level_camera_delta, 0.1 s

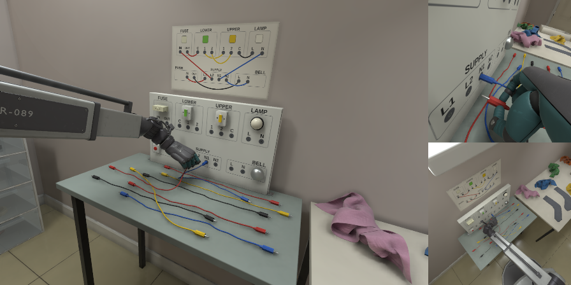R -71 350 771, 25 90 35, 90 -8 -43, 0, tips 18 38 103, 19 61 104, 7 33 71, -8 29 64, -17 31 57. Base. Camera 1191, 2 29 96, 100 -8 0

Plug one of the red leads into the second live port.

R502501510500494499500t501506497i501494497m500499500r499500498l501500500 B500500500
